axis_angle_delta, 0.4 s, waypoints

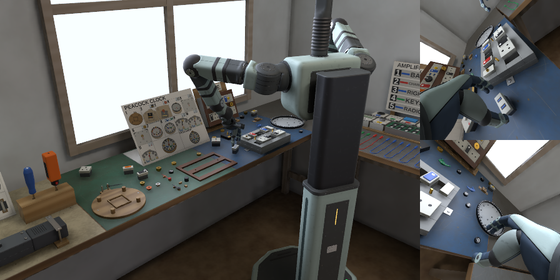R 438 -197 115, 0 0 -100, 100 1 0, 54, tips 13 6 104, 20 72 105, 6 73 105, -8 34 55. L 380 212 60, -1 0 -100, -74 68 0, 58, tips 13 -4 105, 20 -74 105, 5 -75 105, -8 -33 55. Base. Camera -1175 841 800, 87 -28 -40, -31 -95 -2

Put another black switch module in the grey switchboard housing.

right position: 0.0 0.0 0.0; rotation: 1.00 -0.07 0.01 0.1; gripper: 5.4; thumb: 0.0 0.0 0.0; index: 0.0 0.1 0.0; middle: 0.0 0.0 0.0; ring: 0.0 0.0 0.0
left position: 0.0 -0.1 -2.5; rotation: 0.25 -0.61 0.75 0.3; thumb: -0.1 0.0 0.0; index: 0.0 0.0 0.0; middle: 0.1 0.0 0.0; ring: 0.0 0.0 0.0
base: 0.0 0.0 0.0
